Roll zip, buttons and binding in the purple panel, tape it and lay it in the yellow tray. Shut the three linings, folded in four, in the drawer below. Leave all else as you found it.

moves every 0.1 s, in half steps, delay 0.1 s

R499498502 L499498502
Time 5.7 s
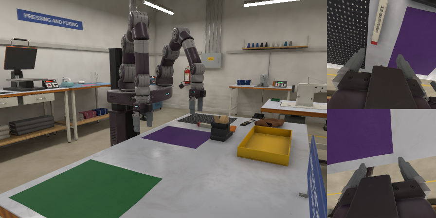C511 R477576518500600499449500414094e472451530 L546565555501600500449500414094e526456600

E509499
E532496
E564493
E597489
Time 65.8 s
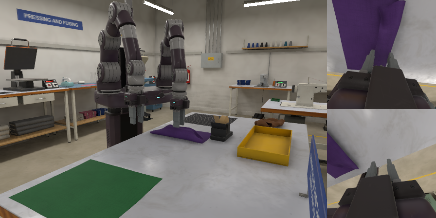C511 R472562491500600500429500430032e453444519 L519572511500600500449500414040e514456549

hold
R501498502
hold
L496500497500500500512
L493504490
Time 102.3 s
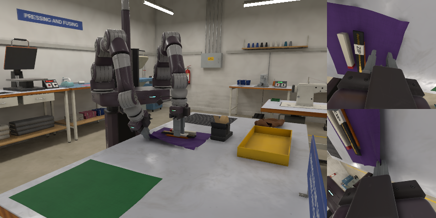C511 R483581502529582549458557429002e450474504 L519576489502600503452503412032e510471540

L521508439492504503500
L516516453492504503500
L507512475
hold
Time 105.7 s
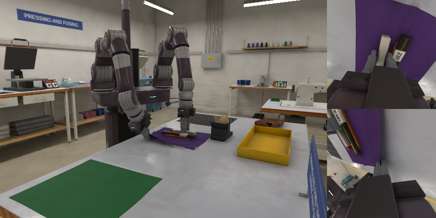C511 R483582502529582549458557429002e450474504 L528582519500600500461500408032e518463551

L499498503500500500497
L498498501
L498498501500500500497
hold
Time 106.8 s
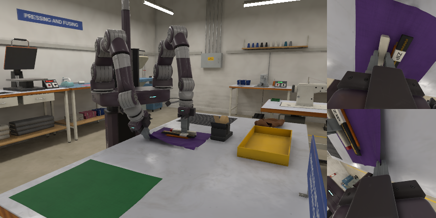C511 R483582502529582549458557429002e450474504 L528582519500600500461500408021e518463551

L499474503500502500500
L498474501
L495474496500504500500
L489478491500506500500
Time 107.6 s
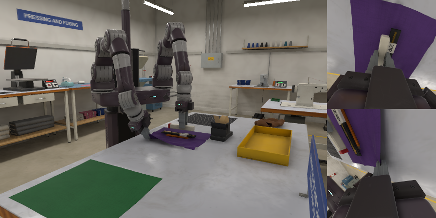C511 R483582502529582549458557429002e450474504 L524574515500600500456500410021e515458553

L484502480
L486506483
L492512491498500501500
L496516498
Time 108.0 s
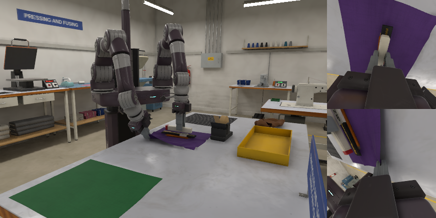C511 R483582502529582549458557429002e450474504 L521576510500600501454501411021e513460550

L498510501
hold
hold
L501500502500500500512
hold
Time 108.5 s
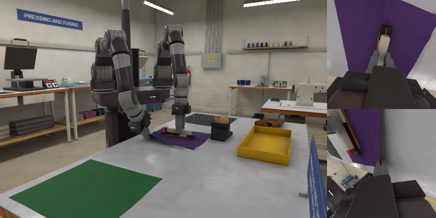C511 R483582502529582549458557429002e450474504 L521578510500600500454500411021e513462549

hold
hold
L498494501
L501472497
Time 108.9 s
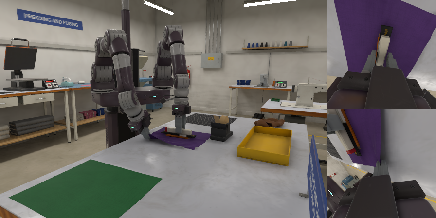C511 R483582502529582549458557429002e450474504 L521578510500600500454500411033e513462549

L502452489500502500500
L503460466
L504480442502502499500
L507494425502504499500
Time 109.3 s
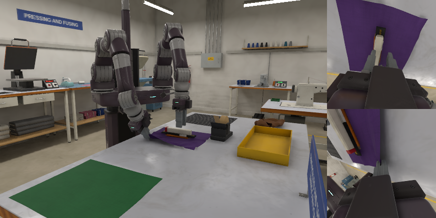C511 R483581502529582549458557429002e449474504 L522570504500600500453500412033e512459550

L509500421500504500495
L509502421
L507506422
L506518431499502498500
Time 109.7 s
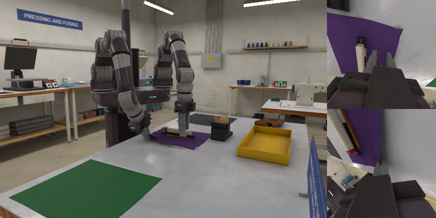C511 R483582502529582549458557429002e450474504 L524570487500600502451502413028e513469542

L505534443499504498500
L502550467
L499554488
L500536500
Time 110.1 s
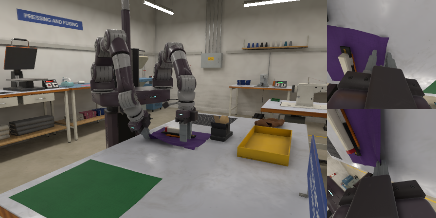C511 R483582502529582549458557429002e449474504 L524579476501600502450502414028e513484535

hold
hold
hold
hold
hold
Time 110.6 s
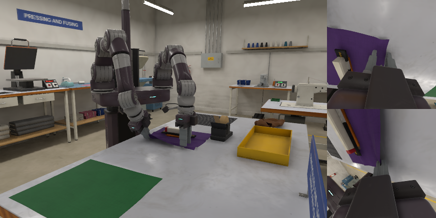C511 R483582502529582549458557429002e449474504 L524582476501600501450502414028e513487534

L501498502
L502498503
hold
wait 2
L498506501
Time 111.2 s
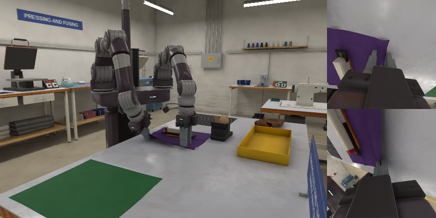C511 R483582502529582549458557429002e449474504 L525582476501600501450502414028e513487534

L497512499
L499514498
L499512498
L498508501
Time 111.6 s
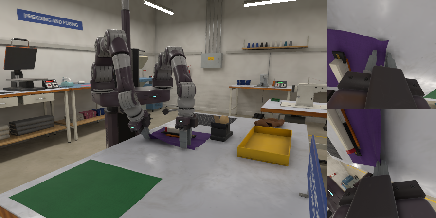C511 R483582502529582549458557429002e450474504 L524585476501600501450502414028e513490533

hold
hold
hold
L502504506
L502504511500502500490
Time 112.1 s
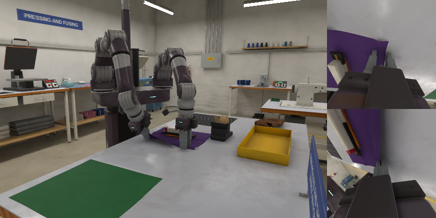C511 R483582502529582549458557429002e450474503 L524585475501600501450501414028e513490533

L505504514
L506504515503500501490
L506504515
L506504513
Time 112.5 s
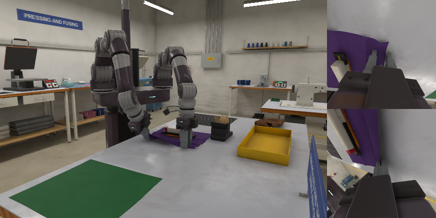C511 R483582502529582549458557429002e449474504 L525585477501600501449501414028e514489534

L504504509500500500491
L502504506500500500491
L499504506500500500495
L499504506500500500495
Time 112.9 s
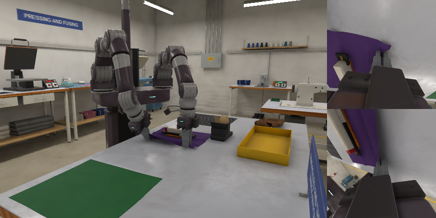C511 R483582502529582549458557429002e449474504 L526585478501600501449501414009e514488534

hold
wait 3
R499486503489500505500 L503480508495500503500
R502472506477500513500 L506454515487500506500
R510456522471500518500 L511436524484498509500
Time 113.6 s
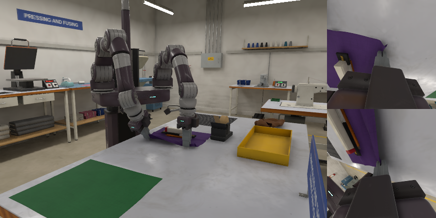C511 R483581502528584547457554428002e450472505 L526584479500600500449500414002e515485535

R518448536468500520500 L517436532482498510500
R523448545468498520500 L523442540482500510500
R527454547470498520500 L526450548485500510500
R530466550470500520500 L530462554487500509500
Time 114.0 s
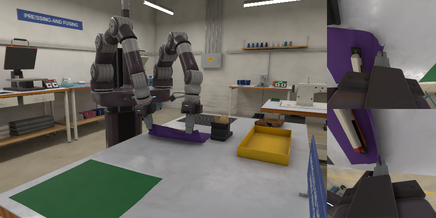C511 R487571508515596525452529418002e453457521 L530571485493599486450485415002e519469544

R531478552469500519500 L532476558487500509500
R530492554469500519500 L532490558485500510500
R529502553469500519500 L531504556484500509500
R526514545468502517500 L528518548486500507500
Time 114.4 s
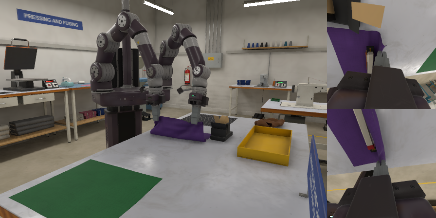C511 R494566520501600502450502414002e460450538 L537565497486596475452472417002e525459555

R521524537468502517500 L523528540488500508500
R514530527470500516500 L515534529492502506500
R507532517471500515500 L510536518492502503500
R503530508476500511500 L501534509
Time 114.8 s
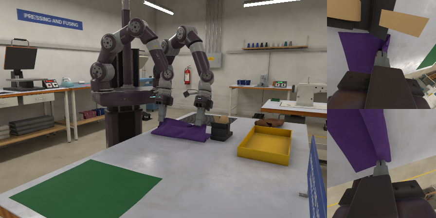C511 R499570528487597479451475416002e470456549 L542571506480592467453461420002e531461560

R498528501482500510500 L498528501
R495524496489502505500 L493522497
R494520495494500502500 L494518495
L496510498
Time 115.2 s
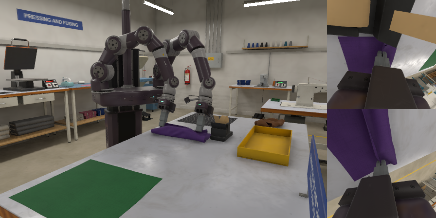C511 R500577529480592466453460421002e477464554 L543578507479591465453460421002e533466559

R496502501
hold
hold
hold
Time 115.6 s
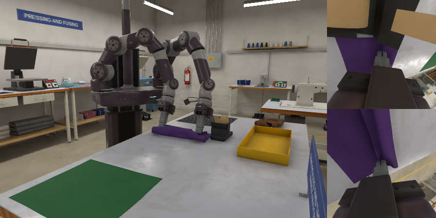C511 R499578529480591465454460421002e478465554 L542579506479591465453460421002e533468558

hold
R497498499 L496498498
hold
R497498499
hold
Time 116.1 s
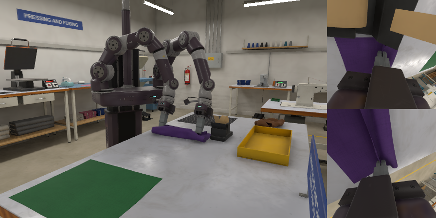C511 R499578529480592465454460421002e478465553 L542579506479592465453460421002e533468558

hold
R500504507503500498512 L500504507503500498512
R505508514509500496524 L505508514510500493524
R506510515514500493500 L504508517514500493500
R507508514515500490526 L506508515516500491500
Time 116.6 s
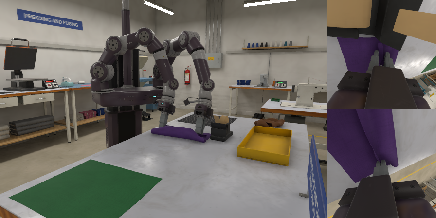C511 R500579530481593468453463420002e478465553 L543580507481593468453463420026e533468557

R507508517516500491500 L507508517515500490500
R508506519516502491500 L506506520515500490500
R509500520515502490500 L509500520516500491500
R509492520513500491500 L509492520514498493503
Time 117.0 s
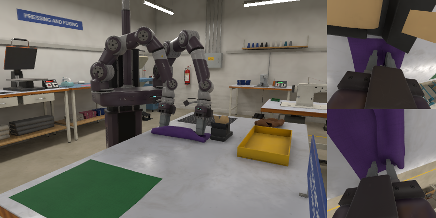C511 R502581533487597479451476416028e477464551 L545582511488597479450476417026e533467555

R506484515510498493500 L509482516510498493500
R505476514509496496500 L509472513508498494500
R505472518509496496500 L511470516508496494500
R506476523509496496500 L515476521509494496500
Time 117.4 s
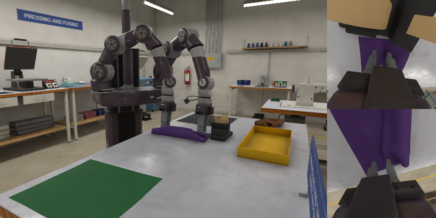C511 R504578537493599487451485414028e475461551 L547579514493599487451485414029e532464555

R509490528511494495500 L519490528509494496500
R512502531511494495500 L522504531511496495500
R513510530508496494500 L520510530511496495500
R513510525507496495500 L517510525508496494500
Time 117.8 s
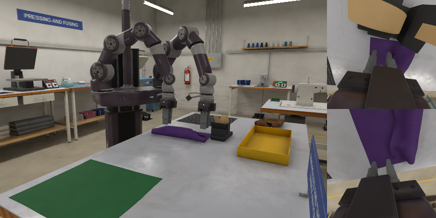C511 R506576543496600494454493411028e474459552 L552577520496600494454493412029e533462557

R506506515 L509504516
R500500507502500499500
hold
hold
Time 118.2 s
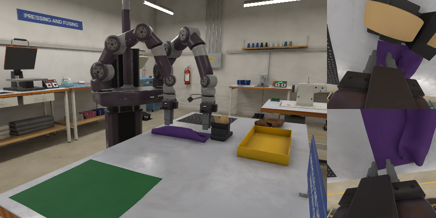C511 R508578546498600497455497411028e475460553 L555578523499600497455497411029e534462557

R502516506 L498516501
R505532514 L498530504
R504532512 L499532506
R501526504 L498526501
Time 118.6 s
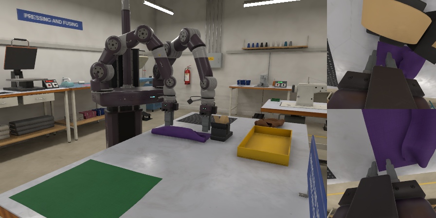C511 R509581548498600497455497411028e477463554 L554582524499600498455497411029e535465556

R496514498 L495514496
R492504491502500499491 L493504493500500500489
R490504490 L490504490
R491504487500500500479 L489504488500500500478
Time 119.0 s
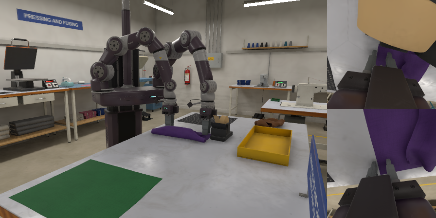C511 R509584548499600498456498410021e479465553 L555585524499600498455497411022e535467555

R491504487 L492504491
R492504491 L493504493
hold
hold
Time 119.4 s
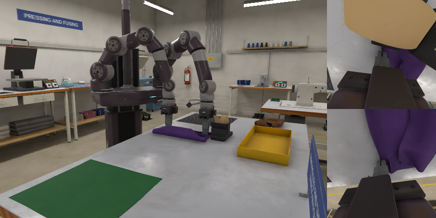C511 R508584545499600498456498410002e478465551 L553585521499600497455497410002e534468554

hold
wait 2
R494488495503500501500 L493486497503500501500
R492468488504500499500 L492470491506500498500
R490454482 L489456484
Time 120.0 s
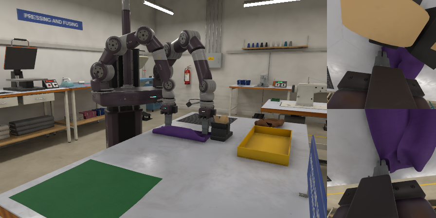C511 R508582544499600499456499410002e477464551 L553583520499600499455498410002e534467554

R483450475502500499500 L483450475
R480452468503500498500 L478450469502500499500
R477456460507500495500 L476454458503500498500
R473464453509500496500 L473464450
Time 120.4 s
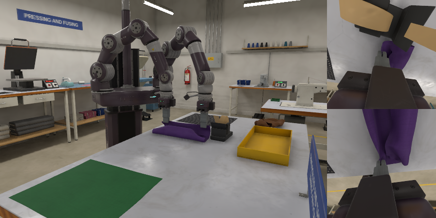C511 R505572538501600502456502410002e470456548 L549573514501600501456501410002e529462554

R473474450511500495500 L472474449504500499500
R475484454512502492500 L473482453504500499500
R477492460510500493500 L476490458503500498500
R486496476505500497500 L486496476
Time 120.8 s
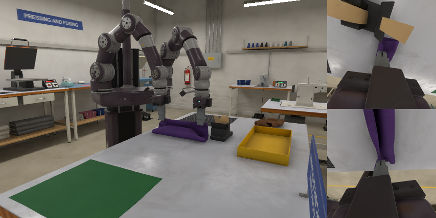C511 R499567527507599510456512411002e462452540 L544568503502600504456505410002e524463550

R495498493502500499500
R499498503
hold
hold
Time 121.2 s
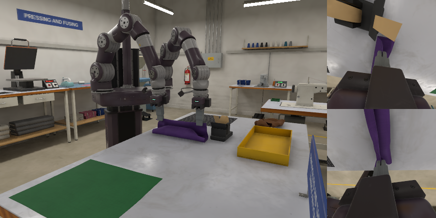C511 R498567525507599512456514411002e461452537 L543568501502600504456505411002e522464548

hold
R492504488509500496500 L489502488502500499500
R484508477518500490500 L484508477503500498500
R483512473521500488500 L481514472505500497500
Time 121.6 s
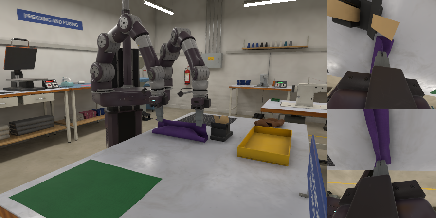C511 R497568524509598516456519412002e460452535 L542568500503600505456506411002e522465547

R484518477518500488500 L482516474503500498500
R488520482516500489500 L486520480503502498500
R492520488515502490500 L489520488
R495512493 L494512492501500497500
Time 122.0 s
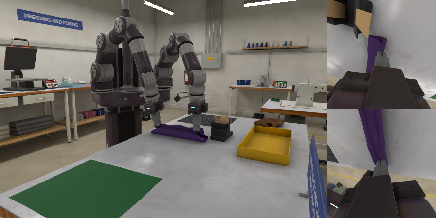C511 R494572518518594530459535416002e458457526 L538573494505599509455510411002e520472542

hold
R498498504500500500500
hold
hold
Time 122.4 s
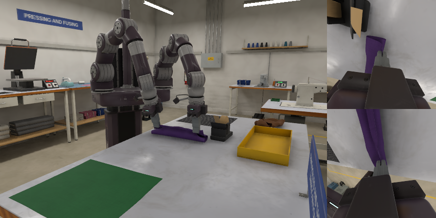C511 R494573518519593532459537417002e457459523 L538574493506599509456510411002e519473541

R500500500
L499500503
hold
L499498503
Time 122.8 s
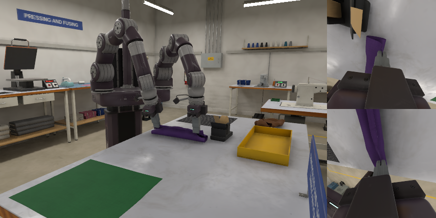C511 R494573518519593532459537417002e457460523 L538574493506599509456510411002e519474541

hold
hold
R497502495503500498512
R492506488505500497524
